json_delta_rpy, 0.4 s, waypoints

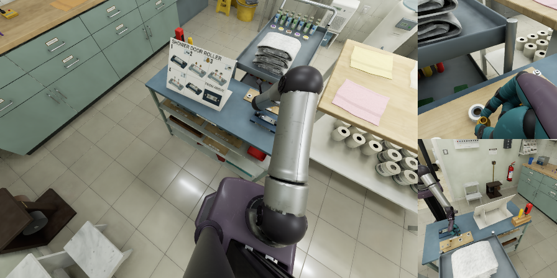R 725 129 834, 50 36 -79, 58 -81 0, 1, tips 15 36 124, 16 59 125, 7 44 69, -10 41 61, -22 40 55. Base. Camera 1 179 1580, 40 17 -90, 39 -92 0

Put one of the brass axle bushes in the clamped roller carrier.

{"arm": {"position": {"x": -86.7, "y": -61.2, "z": 12.9}, "rotation": {"roll": 0.2, "pitch": 0.1, "yaw": -4.4}, "grip": 0.00, "thumb": {"thumb_x": 0.3, "thumb_y": 4.5, "thumb_z": -1.1}, "index": {"index_x": 0.6, "index_y": -4.2, "index_z": -1.2}, "middle": {"middle_x": -0.1, "middle_y": -0.1, "middle_z": -0.2}, "ring": {"ring_x": -0.1, "ring_y": 0.2, "ring_z": 0.4}, "little": {"little_x": 0.2, "little_y": 0.0, "little_z": 0.0}}}
